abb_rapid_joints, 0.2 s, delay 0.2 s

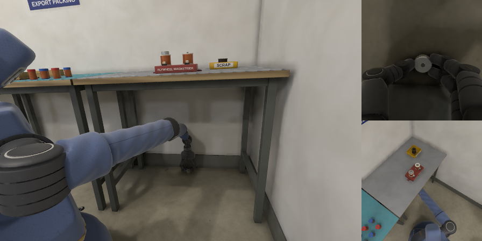R joints 84 -6 -128 33 -62 26 19, 999 20 22, 1 0 -100, -48 88 0, 27, tips 0 -25 176, 15 25 178, -15 24 177. Torso joints 10. Base. Camera 12 -720 845, 74 60 -31, 61 -79 -5
MoveAbsJ [83.9,-6.0,-127.7,32.5,-62.3,26.1,18.9], vmax, fine, tool0;
g_MoveTo 26.9;
Set_thumb [0.0,-25.0,175.9];
Set_index [15.2,24.7,177.5];
Set_middle [-15.2,24.1,177.4];
Set_torso [9.9];
Set_base [0.0,0.0,0.0];

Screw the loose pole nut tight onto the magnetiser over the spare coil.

MoveAbsJ [86.6,-0.3,-122.9,44.4,-60.4,18.4,22.7], vmax, fine, tool0;
g_MoveTo 12.1;
Set_thumb [0.0,-11.5,171.3];
Set_index [15.2,13.7,174.1];
Set_middle [-15.2,12.7,173.9];
Set_base [0.0,-0.1,0.0];
